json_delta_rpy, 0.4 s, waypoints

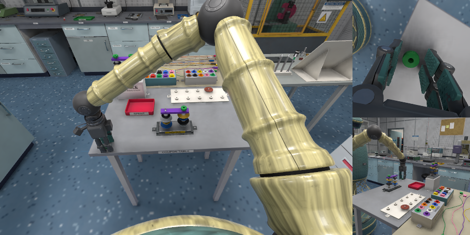R 635 150 26, 1 1 -100, 100 -6 1, 40. Camera 130 -23 594, 70 -21 -68, -28 -96 0

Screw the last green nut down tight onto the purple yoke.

{"arm": {"position": {"x": 0.3, "y": -0.6, "z": 0.0}, "rotation": {"roll": 0.2, "pitch": 0.4, "yaw": 0.0}, "grip": 0.16}}
